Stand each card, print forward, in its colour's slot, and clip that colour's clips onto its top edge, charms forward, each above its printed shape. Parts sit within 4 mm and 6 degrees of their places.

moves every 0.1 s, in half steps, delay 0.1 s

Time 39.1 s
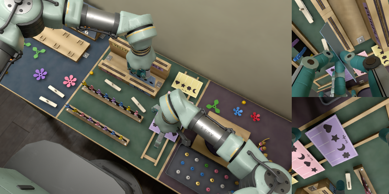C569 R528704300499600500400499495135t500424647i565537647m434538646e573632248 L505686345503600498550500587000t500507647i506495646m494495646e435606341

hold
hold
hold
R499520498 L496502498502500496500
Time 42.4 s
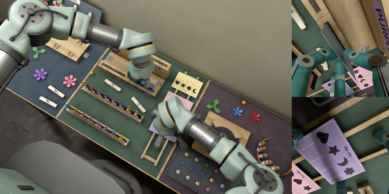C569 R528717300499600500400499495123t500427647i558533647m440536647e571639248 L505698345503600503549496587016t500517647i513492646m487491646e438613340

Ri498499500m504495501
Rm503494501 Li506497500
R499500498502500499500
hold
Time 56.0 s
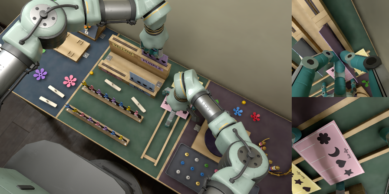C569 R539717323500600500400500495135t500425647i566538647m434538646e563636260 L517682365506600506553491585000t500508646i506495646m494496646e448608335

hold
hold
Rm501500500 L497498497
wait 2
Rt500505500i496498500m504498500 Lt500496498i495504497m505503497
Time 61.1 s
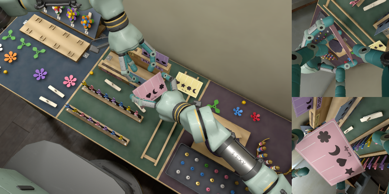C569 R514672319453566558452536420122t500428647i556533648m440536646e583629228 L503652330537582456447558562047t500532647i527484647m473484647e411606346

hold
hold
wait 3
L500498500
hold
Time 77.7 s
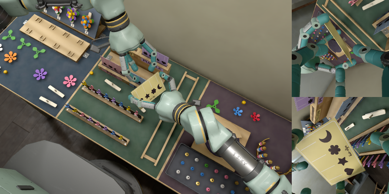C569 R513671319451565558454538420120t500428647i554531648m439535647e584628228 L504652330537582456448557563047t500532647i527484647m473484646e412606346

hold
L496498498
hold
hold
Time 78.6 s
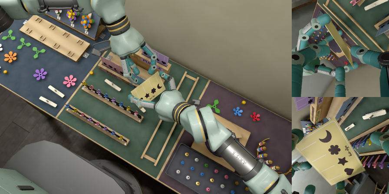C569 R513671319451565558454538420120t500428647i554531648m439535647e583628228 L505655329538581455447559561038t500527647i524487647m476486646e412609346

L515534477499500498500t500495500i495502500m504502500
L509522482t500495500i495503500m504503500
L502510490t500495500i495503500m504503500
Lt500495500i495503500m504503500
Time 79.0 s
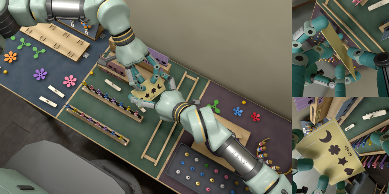C569 R513671319451565558454538420120t500428647i554531648m439535647e583628228 L508662326539580454447560560029t500522647i519489647m480488646e415614346

Lt500495500i495503500m504502500
Lt500495500i495503500m504502500
Lt500495500i495503500m504502500
Lt500495500i495503500m504502500
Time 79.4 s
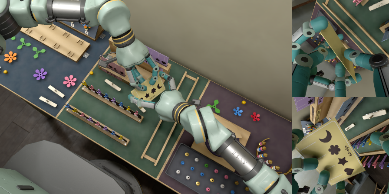C569 R513671319451565558454538420120t500428647i554531648m439535647e583628228 L508662325539580454447560560017t500516647i514492647m484491647e415614346

Lt500495500i495503500m504503500
Lt500495500i495503500m504503500
Lt500495500i495503499m504503500
Lt500500499m505502500
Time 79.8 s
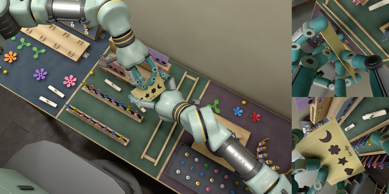C569 R513671319451565558454538420120t500428647i554531648m439535647e583628228 L508662325539580454447560560005t500509647i508495648m489494647e415614346

Lt500497498m502501499
Lt500494497i494505496m505503497
Lt500490496i490507494m508505494
Rt500502500m501497500 Lt500489495i489508492m510506493
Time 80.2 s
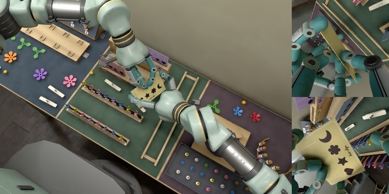C569 R513671319451565558454538420120t500428647i554531648m439535647e583628228 L508662325539580454447560560001t500509647i506495647m492495647e415614346

Rt500501500m500501500
R496496498t500499500i501501500m499501500
Rt500497500i503502500m498501500 Li490508493
Rt500496500i504502500m497501500
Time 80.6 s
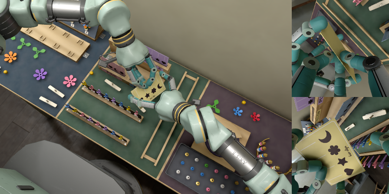C569 R513671319451565558454538420122t500427646i554531648m438537646e583628228 L508662325539580454447560560000t500508647i505496647m493495646e415614346

Rt500496500i509505500m496502500
Rt500499500i508505499m498501500
Rt500501500i507504499
hold
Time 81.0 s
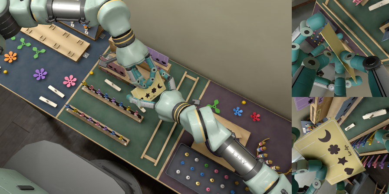C569 R513671319451565558454538420134t500422646i562535648m434538646e583628228 L508662325539580454447560560000t500508647i505496647m493495646e415614346

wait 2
R499498498
R504490489
R515474475
R514462457496508501500 Li491509494
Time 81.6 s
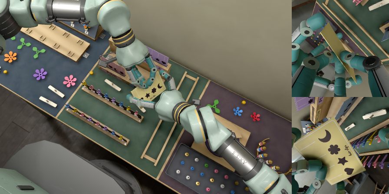C569 R513671319451565558454538420135t500424646i565537647m435538646e584628228 L508662325539580454447560560000t500508647i505496647m493495646e415614346

R503462446487520503500
R482474445480532504500 L497496503503504500500
R463490455475540505500 L493496513506510501500
R451500465475544505500e490500544 L488496530513522500500
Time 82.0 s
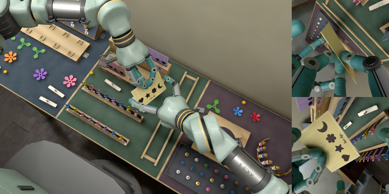C569 R515666312455567559447533422135t500424646i565537647m435538646e586625223 L508662325539580454448560560000t500508647i505496647m493495645e415614346

R446506472477544506500e481502562 L484496544518532501500
R446508474477544506500 L480496552523538500500
R446510472475544505500 L480496555526542500500
R446510472475544505500 L478494556526542500500
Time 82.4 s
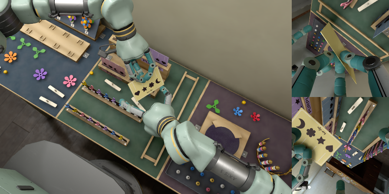C569 R507667306468574558428521433135t500424646i565537647m435538646e583625231 L506662331532584456457554572000t500508647i505496647m493495645e418611345

R446510472475542505500 L478494556526544500500
R446510472475542505500 L478494556526544500500
R446510472474542506500 L478496556526544500500
R446510472474544506500 L480496555526544500500
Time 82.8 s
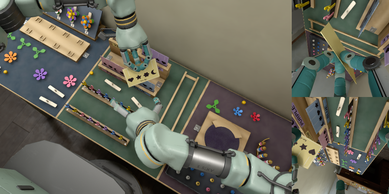C569 R499669302479582554414511450135t500424646i565537647m435538646e576625245 L502662341522590462477543587000t500508647i505496647m493495645e421605344

R446510472474544506500 L480496555526544500500
R446510472474542503500e433492585 L479496553526544500500
R447510473474542503500e432494578 L479496553526544500500
R449510472475542505500e432500568 L477494554527544499500
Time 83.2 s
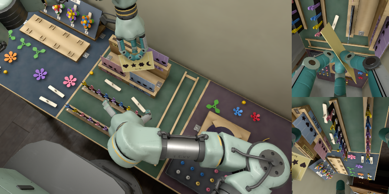C569 R491672297489589545404502472135t500424646i565537647m435538646e566624260 L499662351513595470500530595000t500508647i505496647m493495645e425601343

R449510472475542505500 L477496554526542500500
R449510472474542506500 L479496553526544500500
R449512472474542506500 L480496555526542500500
R450514473474542506500 L476500563526544500500
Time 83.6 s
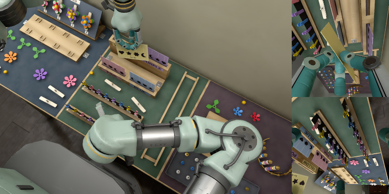C569 R483674292496594534400498496135t500424646i565537647m435538646e554624272 L495662360507598482524516596000t500508647i505496647m493495645e426597342

R454518475475542505500 L472504577526542500500i492510493
R461524477475542505500 L467518586523534500500
R468532482475542505500 L465538590514522499500
R476542486475542505500 L471558575
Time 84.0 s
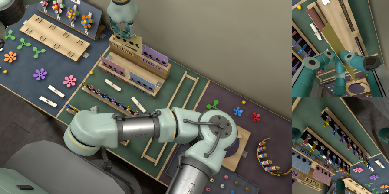C569 R475677288500598520402496521135t500424646i565537647m435538646e544629278 L491663373505600494546503589000t500508647i505496647m493495645e426596342

R482550491475542505500 L482568545
R489552493478538505500 L494556518
R495546494483532504500 L498534501
R499534496487522503500 L499510496
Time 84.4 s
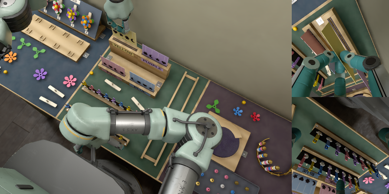C569 R472685286501600505410498544135t500424646i565537647m435538646e540638278 L487673383505600496550501587000t500508647i505496647m493495645e428604343

hold
R500506497
hold
hold
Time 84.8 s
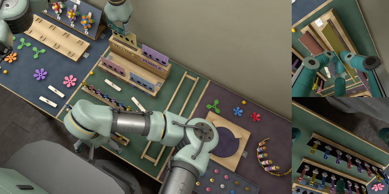C569 R472689286500600499415500552135t500424646i565537647m435538646e539643276 L487675383505600497550500587000t500508647i505496647m493495645e428605343

hold
hold
R503496497 L502496493
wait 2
Lt499490494i492510494
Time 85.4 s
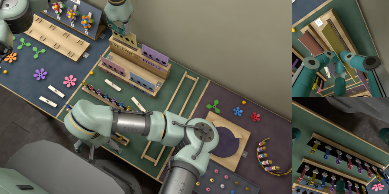C569 R472689286500600500415500552135t500424646i565537647m435538646e540643276 L487675383505600497550500587000t500508647i505496647m493495645e428605343

hold
hold
L501502494504496502500
L502508493507494502500
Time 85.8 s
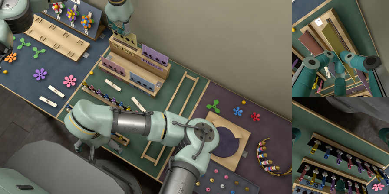C569 R472689286500600500415500552135t500424646i565537647m435538646e540643276 L487675383505600497550500587000t500508647i505496647m493495645e428605343

L501512492
L501512494
L499512496
L499514496
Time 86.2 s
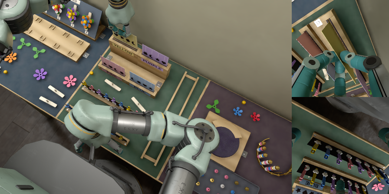C569 R472689286500600500415500552135t500424646i565537647m435538646e540643276 L488676382504600500548498588000t500508647i505496647m493495645e427605343

L499512496
L497508497
L494502499
L491500502
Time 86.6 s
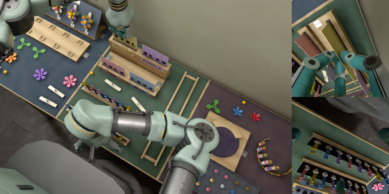C569 R472689286500600500415500552135t500424646i565537647m435538646e540643276 L488679382504600500548498588000t500508646i505496647m493495645e427607343

L493500501501500502500
L497502497503500503500
L501504494504500505500
L504508492504500505500
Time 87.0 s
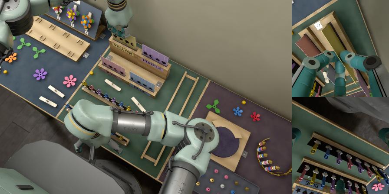C569 R472689286500600500415500552135t500424646i565537647m435538646e540643276 L486680383503600500548498588000t500508646i505496647m493495645e427607343

L504508492504500505500
L505510493504500505500
L505506493
L505504493503500503500
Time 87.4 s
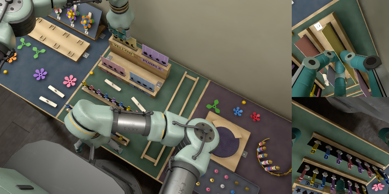C569 R472689286500600500415500552135t500424646i565537647m435538646e540643276 L487682383501600502548498588000t500508646i505496647m493495645e429607343

hold
L501500494
L499498496
hold
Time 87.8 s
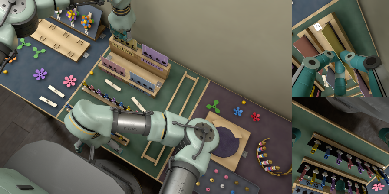C569 R472689286500600500415500552135t500424646i565537647m435538646e540643276 L488682382499600503548498588000t500508646i505496647m493495645e430608343

hold
R522486492503494500500 Lt499492496i494507496m506504496
R547472485504486502500 Lt500497499i498503499m502501499
R582452477507476502500 Lt500501500i501500500m499500500
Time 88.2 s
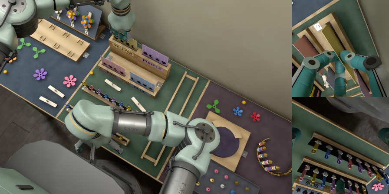C569 R473689286500600500414500551135t500424646i565537647m435538646e540643276 L488683382499600503548498588000t500508647i505496647m493495645e430608343

R605440471508470504500 Lt500502500i502499500m498499500
R623434467510464502500 Lt500503500i503499500m497499500
R629436465510462502500 L499492496t500504500i504498500m496498500
R630442464510460502500 L499470496t500512499i513493499m489494500
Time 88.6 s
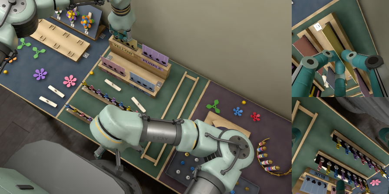C569 R490679282498600505407496536135t500424646i565537647m435538646e556635267 L488683382499600503548498588005t500511647i508495647m491494645e430608343

R632452463510460502500 L497446493t500519500i518490500m482490501
R635462463510460502500 L487438464t500517500i517491500
R639474462510458502500 L473450432m490495501
R639484462510458502500 L458478398497500500500
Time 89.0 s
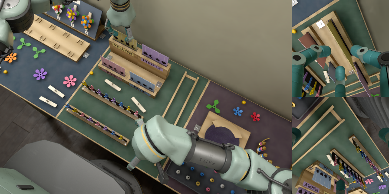C569 R512672277494599509401493513135t500424646i565537647m435538646e576627246 L487675380499600503548497588042t500530647i524486647m475485646e428604343

R636490464510460502500 L450500378
R615494471508466501500 L445518369
R590496478507472502500 L444524365497502500500
R553498486 L444526365
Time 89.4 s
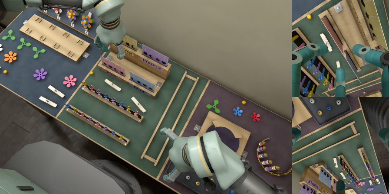C569 R534671272490599513401491491135t500424646i565537647m435538646e587622216 L480675361500600503548498588047t500532647i527484647m473485647e414599345

R525498493 L444526365
R506498498502498499500 L444526365497502500500
L444526365
L444526365497502500500
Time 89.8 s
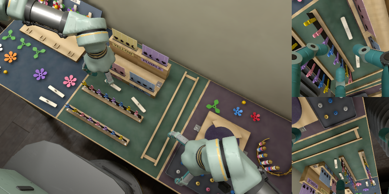C569 R539671271488598514402490485135t500424646i565537647m435538646e588621208 L472680339500600502549498587047t500532647i527484647m473485647e405600346

L444526365
L444526365
L448530369497502500500e520528502
L456546389e530544502
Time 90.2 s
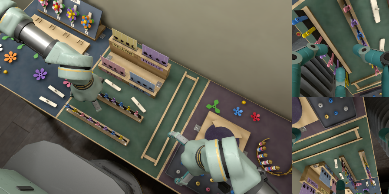C569 R539671271489598514402491485135t500424646i565537647m435538646e588621208 L464684319500600501549499587047t500532647i527484647m473485647e403604346

L465564415e530558502
L477570449e523562500
L487564474
L495540491
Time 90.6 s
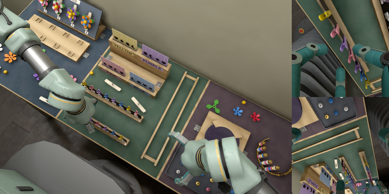C569 R539671271489598514402491485135t500424646i565537647m435538646e588621208 L458695303500600501550500587047t500532647i527484647m473485647e408612346

L497518497
hold
hold
hold
hold
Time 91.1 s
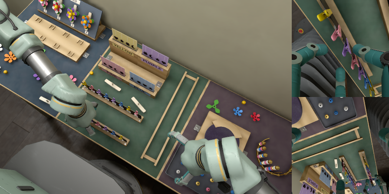C569 R539671271489598514402491485135t500424646i565537647m435538646e588621208 L458699303500600500550500587047t500532647i527484647m473485647e409616346

hold
L497498500
R496498501 L497498503
hold
L497498503
R496498498
hold
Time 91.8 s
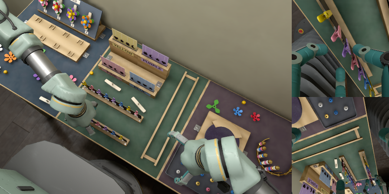C569 R539671271489598514402491485135t500424646i565537647m435538646e588622208 L458699303500600500550500587047t500532647i527484647m473485647e408616346

hold
hold
L497500500t500494500i495503500m504502500
L496500498
Lt500494500i495503500m504502500
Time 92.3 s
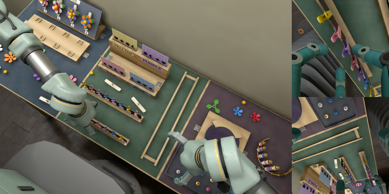C569 R538671271489598514402491485135t500424646i565537647m435538646e588622208 L458699303500600500550500587042t500529647i526485647m474485647e408616346

Lt500494500i495503500m504502500
Lt500499500i495503500m504502500
Li495503500m504502500
Lt500500499i495503500m504503500
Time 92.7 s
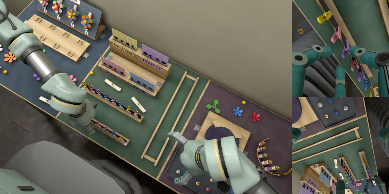C569 R539671271489598514402491485135t500424646i565537647m435538646e588622208 L457699303500600500550500587032t500525648i520489647m479488647e408616346

Li495503500m504503500
Li495503499m504503500
Li495503500m505502500
Li495503500m505502500
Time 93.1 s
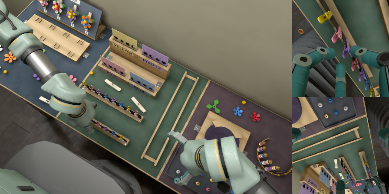C569 R539671271489598514402491485135t500424646i565537647m435538646e588622208 L457699303500600500550500587025t500526647i514492647m483491647e408616346

Li495503500m505502500
Li495503500m505503500
Li495503500m505503500
Li495503500m505503500
